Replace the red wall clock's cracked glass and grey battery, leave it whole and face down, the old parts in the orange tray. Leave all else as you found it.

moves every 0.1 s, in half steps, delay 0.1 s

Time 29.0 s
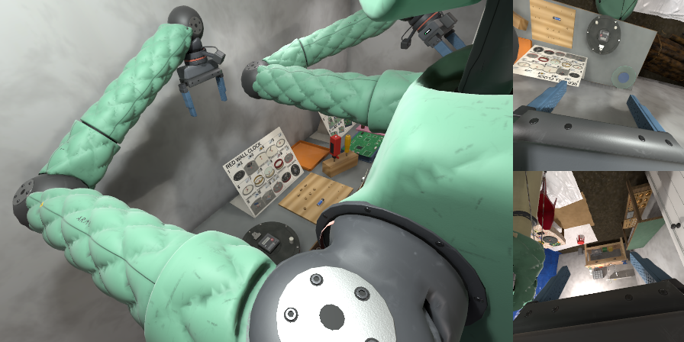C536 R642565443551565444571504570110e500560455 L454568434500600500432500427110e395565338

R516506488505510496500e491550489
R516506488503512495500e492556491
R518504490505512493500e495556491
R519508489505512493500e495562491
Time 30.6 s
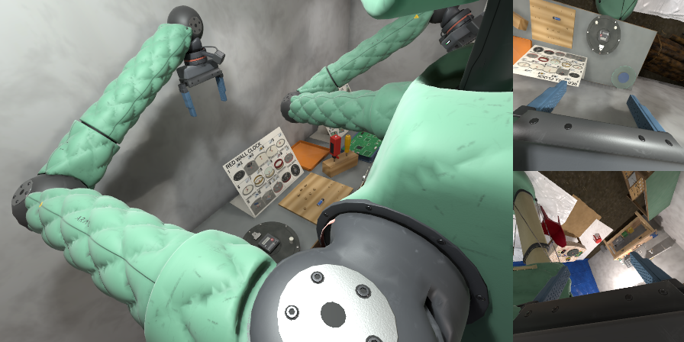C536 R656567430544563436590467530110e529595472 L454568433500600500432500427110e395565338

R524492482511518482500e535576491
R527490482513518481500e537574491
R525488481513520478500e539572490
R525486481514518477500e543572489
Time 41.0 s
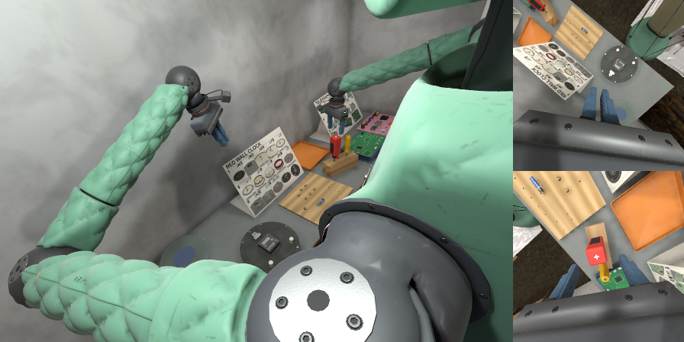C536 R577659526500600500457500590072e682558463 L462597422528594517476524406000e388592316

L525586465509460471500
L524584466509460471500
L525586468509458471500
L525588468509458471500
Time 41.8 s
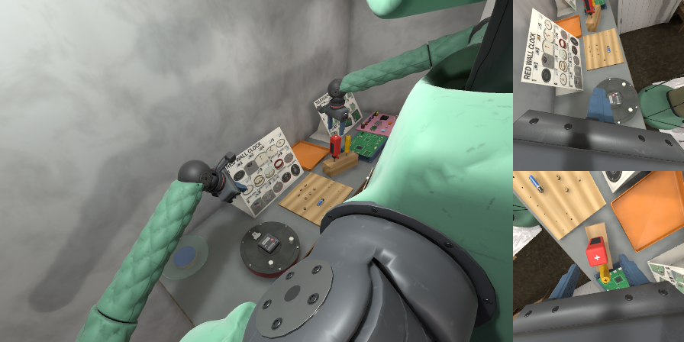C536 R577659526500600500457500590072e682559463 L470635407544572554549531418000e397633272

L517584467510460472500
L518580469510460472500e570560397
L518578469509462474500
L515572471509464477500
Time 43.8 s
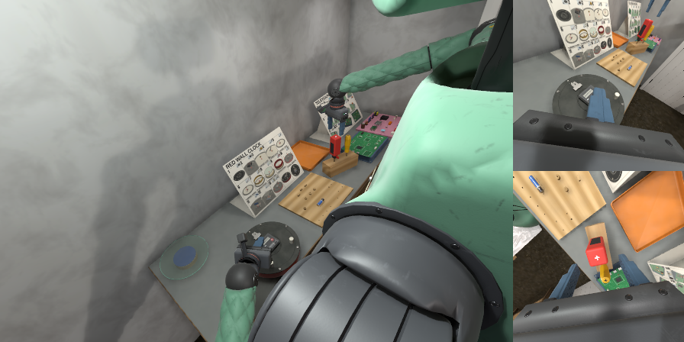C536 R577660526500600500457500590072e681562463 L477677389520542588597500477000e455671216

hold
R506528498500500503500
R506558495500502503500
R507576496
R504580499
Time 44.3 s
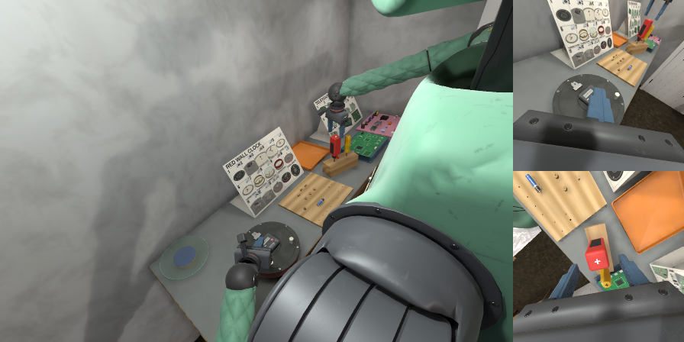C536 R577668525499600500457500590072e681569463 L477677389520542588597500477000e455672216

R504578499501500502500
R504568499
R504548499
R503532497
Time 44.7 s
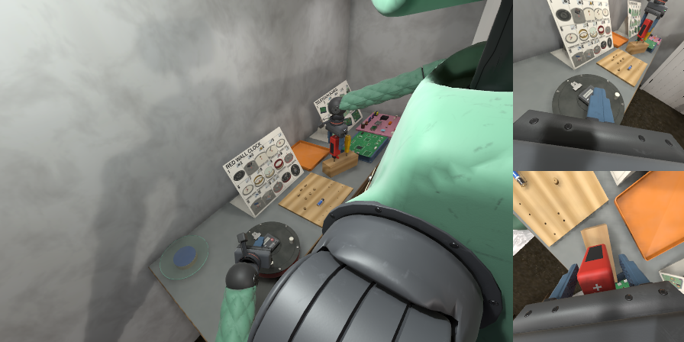C536 R577683525498600500457499590072e679581463 L477677389520542588597500477000e455671216

R504516499
R504506499
hold
R506500500500500500460
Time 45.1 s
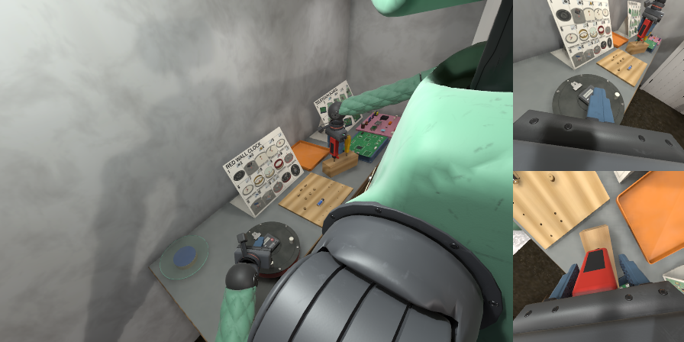C536 R577686525499600500457499590072e679583462 L477677389520542588597500477000e455671216

R506500500500500500460
R504500499500500500460
R504500499500500500460
R504500499500500500460
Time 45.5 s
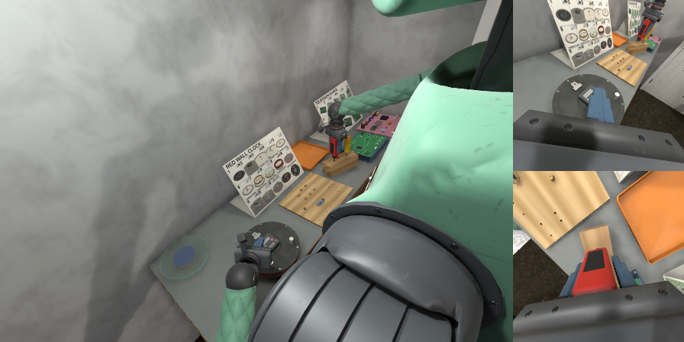C536 R577686525499600500457499590042e679583463 L477677389520542588597500477000e455671216

R506500500500500500490
R506496500501500502490
R506472500501500502490
R506444500
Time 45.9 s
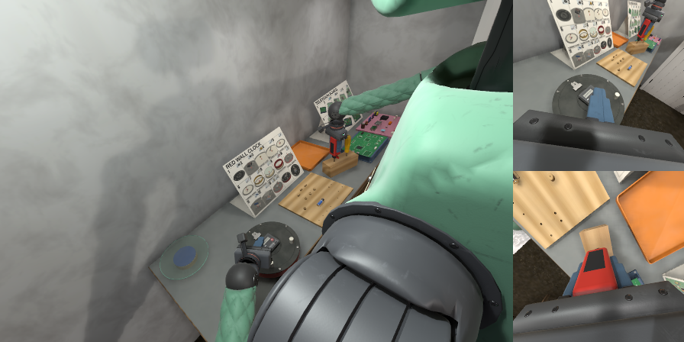C536 R577686525498600501457499590042e679582462 L477677389520542588597500477000e455672216

R506428500500500500500
R506424498
R507434499
R506450500
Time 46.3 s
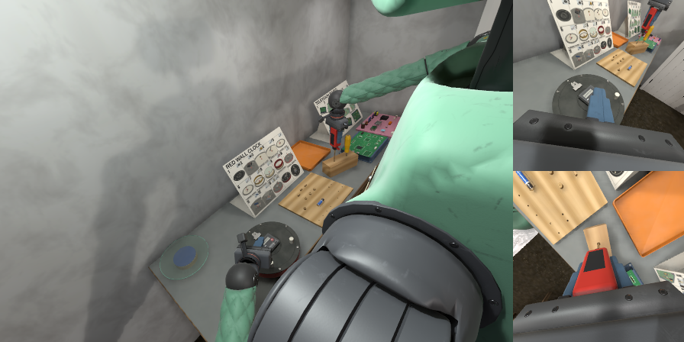C536 R577670525499600501457499590042e681570463 L477677389520542588597500477000e455671216

R506474500
hold
R506500500
hold
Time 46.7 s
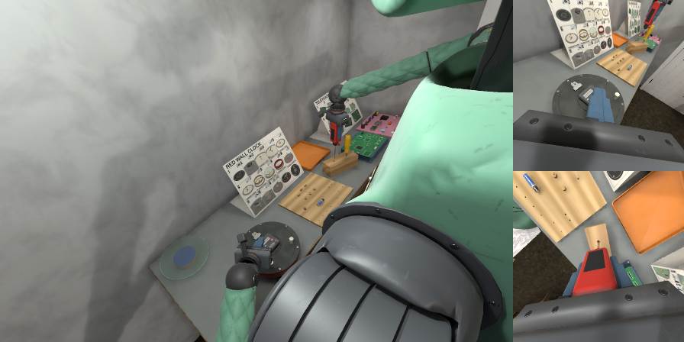C536 R577666525499600500457499590042e681564463 L477677389520542588597500477000e455672216

R500496494
R478486466500504500500
R455476433500510500500
R439472415500514500500
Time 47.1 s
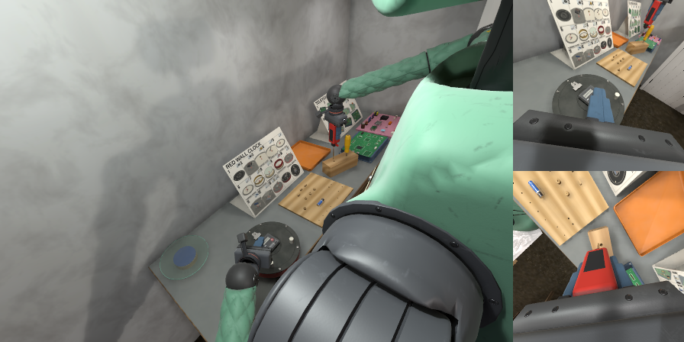C536 R572663518499600501461499592042e681566463 L477677389520542588597500477000e455671216

R432470406498514501500
R428468401498514501500
R429468403500516500500
R432472406500516500500e448644508
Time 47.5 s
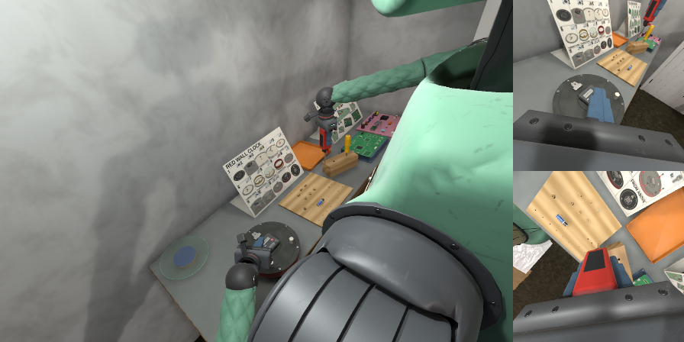C536 R557657500499600501470499595042e679575464 L477677389520542588597500477000e455671216

R428474401498516501500e434648509
R428480401498514501500
R428482401498514501500
R426490400498516501500
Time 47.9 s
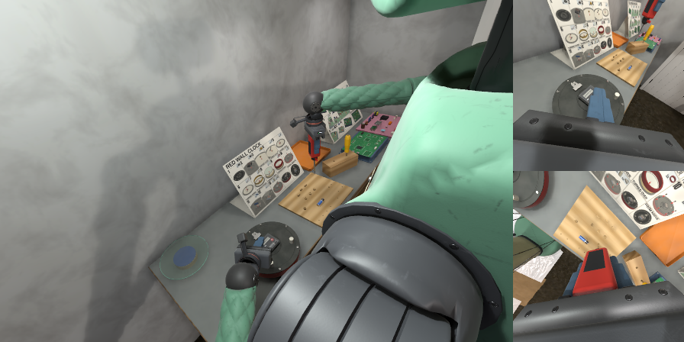C536 R540652478499600501481499598042e670597465 L477677389520542588597500478000e455672216

R426494400500516500500
R426500400500516500500
R428506401498514501500
R425512398497514500500e371566516
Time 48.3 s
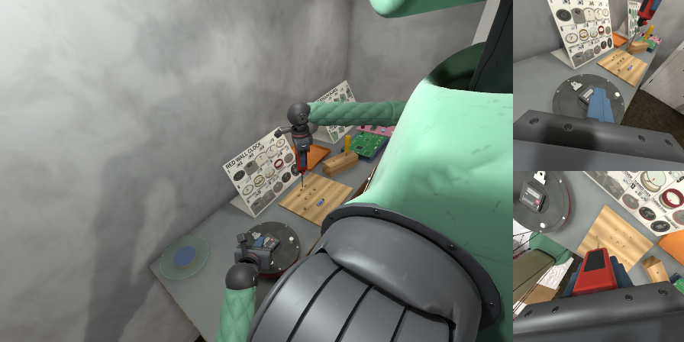C536 R520652454499600501495499600042e645626467 L477677389520542588597500478000e455672216

R426516400497516500500e373516536
R426520403498516501500e372494542
R430526404498514501500e373502531
R432528406498514501500e367522512
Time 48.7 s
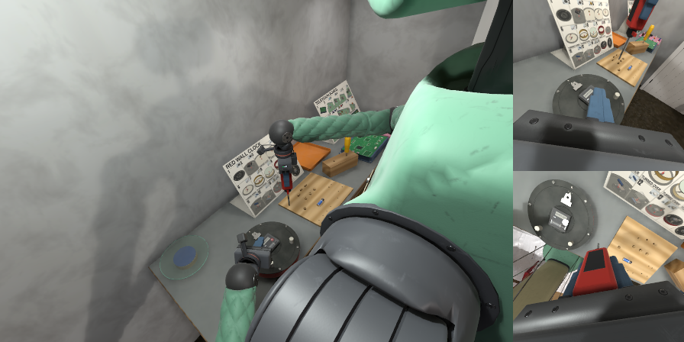C536 R502657432500600501507499600042e621627474 L477677389520542588597500478000e455672217

R432530406498514501500e365524503
R429532403498516501500e360522497
R433528407498514501500e364514493
R446522422498512501500e386524482
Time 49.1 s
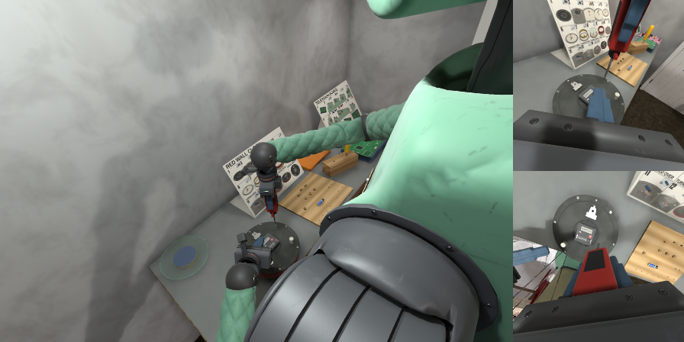C536 R486664411499600501518500598042e594631475 L477677389520542588597500478000e455672217

R460516439498510501500e411530474
R477510452e429510485
R487502464e439486500
R497498481500500500500e459484504
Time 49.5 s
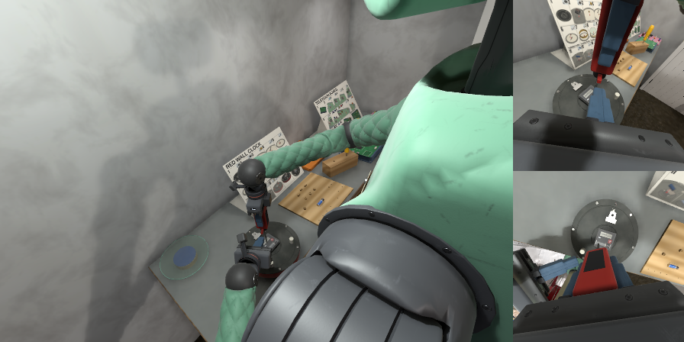C536 R479666401499600500522500598042e584634472 L477677389520542588597500478000e456672217

Re473494500
hold
hold
R502498493
R501498486
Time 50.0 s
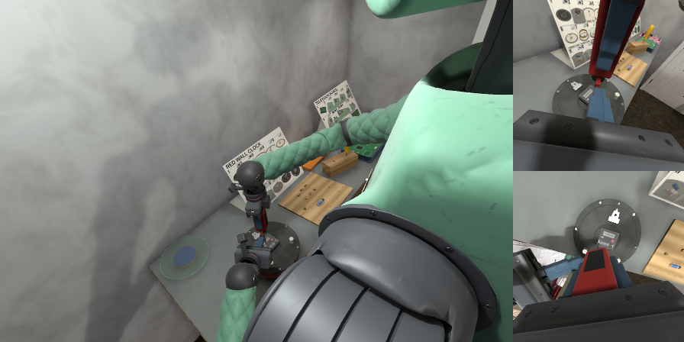C536 R478667399499600500522500598042e580631473 L477677389520542588597500478000e455672217

R498498483
R500498484
R501498489
R504498499
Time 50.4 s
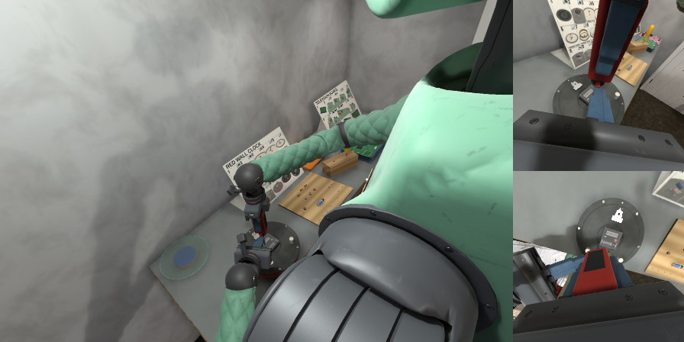C536 R478667396500600501522500598042e578633472 L477677389520542588597500478000e455672217

R506498513
R508498525
R507498518
hold
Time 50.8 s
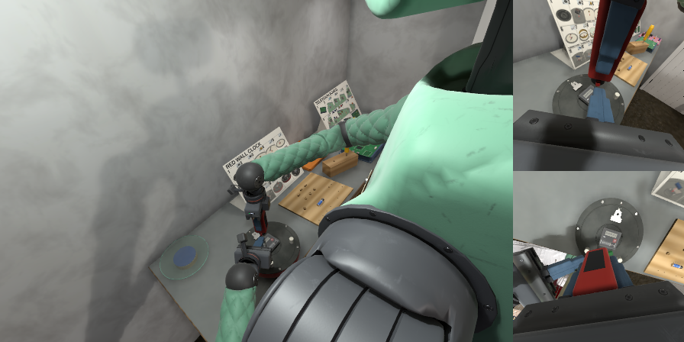C536 R478667398499600500522500597042e580632473 L477677389520542588597500477000e455672217

R503496500
hold
R503498500
hold
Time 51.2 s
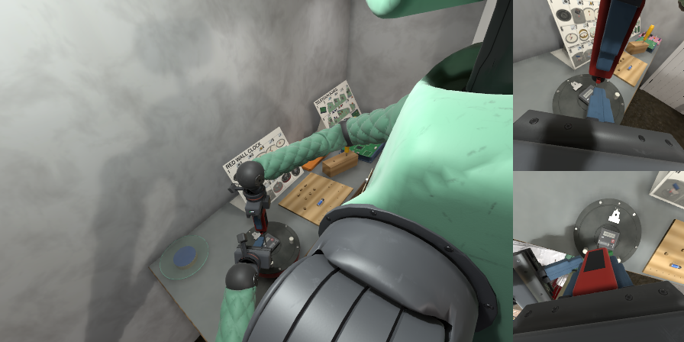C536 R478667399499600500522500598042e580632473 L477677389520542588597500478000e455672217

L502508487e496494490
L497526466e520492465
L497552463e543500460
L496580480e558516481
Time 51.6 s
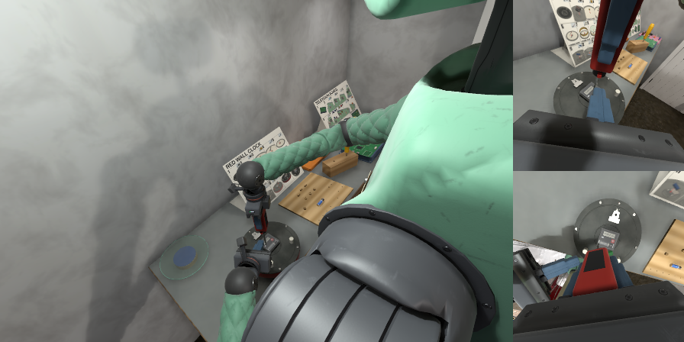C536 R478667399499600500522500598042e580632473 L476682384521542588597500477000e463672210

L497594503e565528507
L501592520e538526525
R511486488e476494500 L505580524e504516529
R524466461e457470511 L506560519e484508524
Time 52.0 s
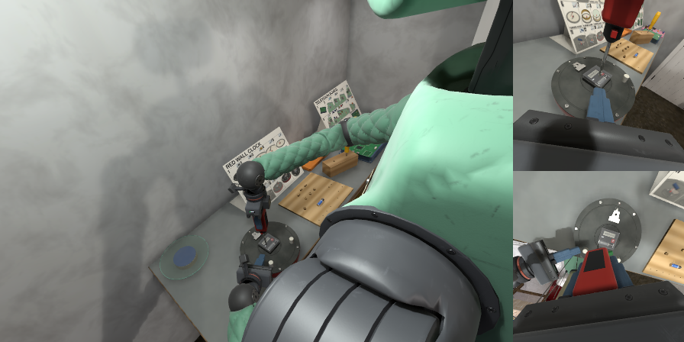C536 R479666399499600500522500598042e581632473 L475699385521542588597500477000e474677211

R537470436e451478505 L504538510e482504519
R546498418e462516483 L504524502e481500511
R544530425e475538471 L504516499e479498510
R532550451e489536475 L504512499e479498510
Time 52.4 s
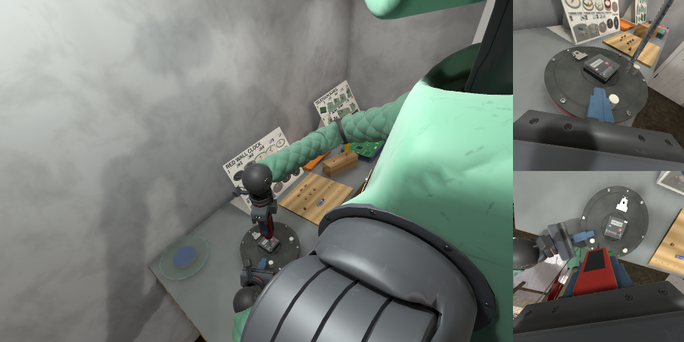C536 R485663386499600500522500598042e575630474 L475709388521542588597500477000e475679213

R517554477 L504514502e477498510
R507544496 L504516502e477496510
R504528502 L503520500e478496508
Le480498507
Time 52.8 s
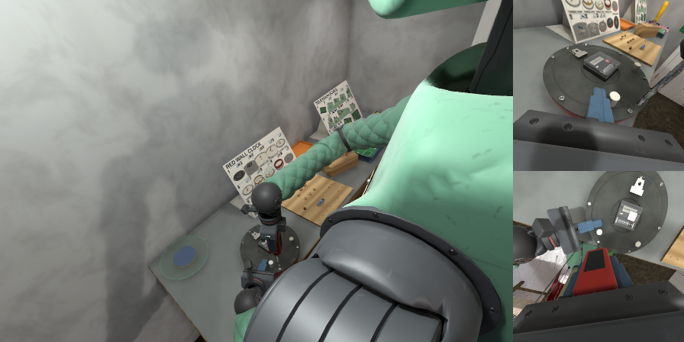C536 R489674379499600500522500598042e577636470 L476710388520541589597500478000e475679214

R502500499
hold
hold
hold
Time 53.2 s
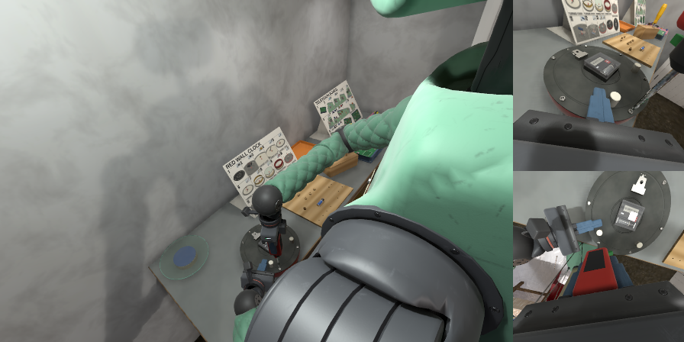C536 R489676379499600500522500598042e577637470 L475710388521540589597500478000e473678213

hold
R501496502
hold
R501496502
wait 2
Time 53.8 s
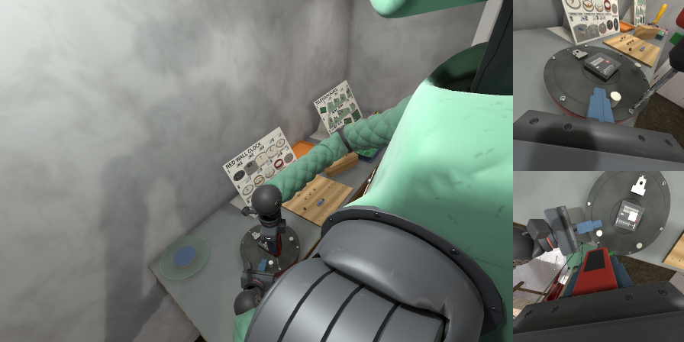C536 R489675380499600500522500598042e577636470 L475710388520540589597500478000e473678213

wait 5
R504504499
R506516500
R506522500
R504520499
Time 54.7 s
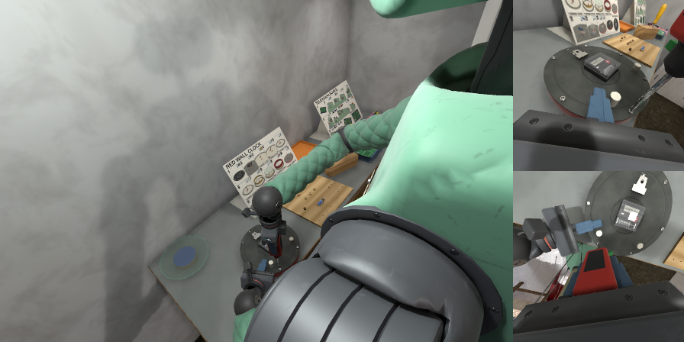C536 R489677380500600500522500598042e578637469 L475710388520540589597500478000e473678213

R503518500500500500500
R504514502
R504510502
R503508500
